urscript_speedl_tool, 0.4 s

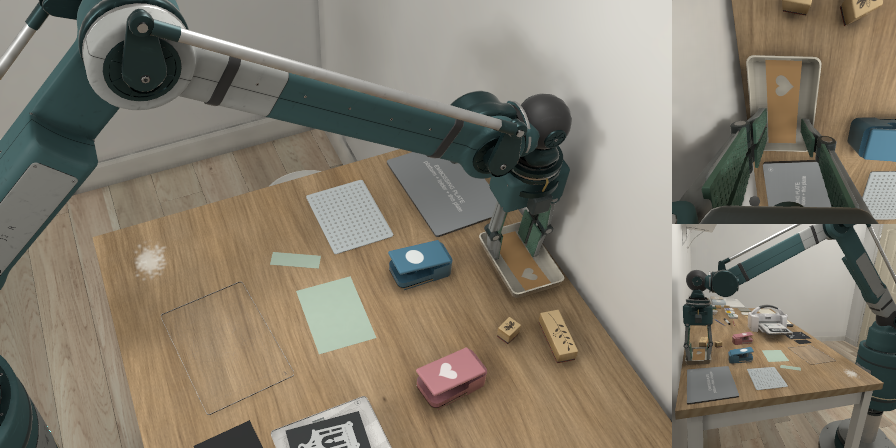R 286 1163 985, -2 100 6, -95 0 -32, 58. Camera 1952, -2 75 66, 100 3 0

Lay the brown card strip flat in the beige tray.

speedl(in_tool([-0.006, -0.002, -0.088, 0.01, 0.01, 0.00]), a=5)
rq_move(158)
